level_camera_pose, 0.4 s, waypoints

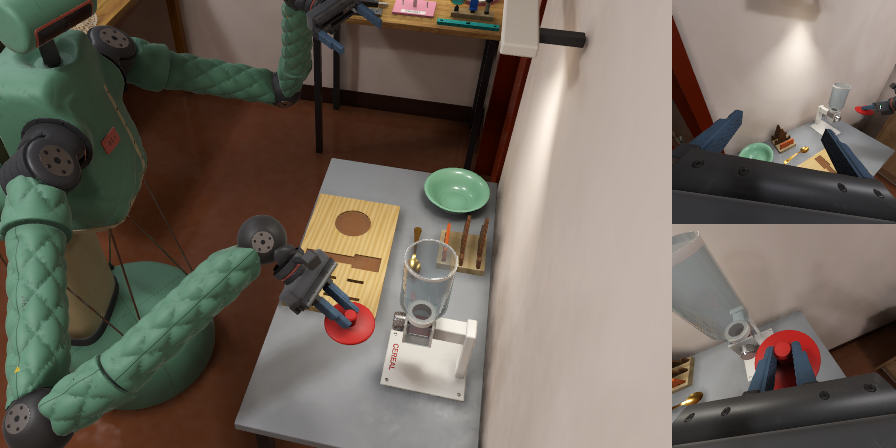R 24 914 649, 73 58 -36, -45 0 -89, 23. L 55 711 1289, 68 17 -71, -73 20 -65, 110. Base. Camera 1958, 0 72 69, 100 0 0
R506729412573558464455500411023 L514678572568517429427520435110 B500500500

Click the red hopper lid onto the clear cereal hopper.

R510692414579557478473500404000
